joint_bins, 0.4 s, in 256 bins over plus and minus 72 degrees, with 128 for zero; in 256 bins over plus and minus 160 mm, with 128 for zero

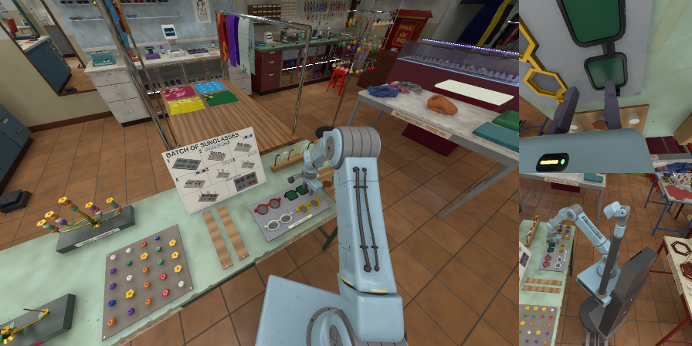R joints -13 52 -2 90 -9 44 44, 619 125 30, 0 0 -100, 70 71 1, 40. Torso joints 549. Base. Head 15 46. Camera 18 205 712, 67 18 -72, 26 -97 0

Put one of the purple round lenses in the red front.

141 135 128 105 122 147 111 188 128 128 128 128 128 128
